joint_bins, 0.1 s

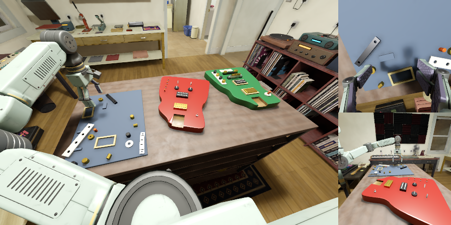R joints -66 105 80 79 76 102 89, 744 236 96, 0 -1 -100, -97 26 0, 93. Torso joints 619. Base. Head -14 48. Camera 232 -19 467, 65 -16 -74, -24 -97 0

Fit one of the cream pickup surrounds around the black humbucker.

125 127 130 124 130 127 121 198 128 128 128 128 128 128
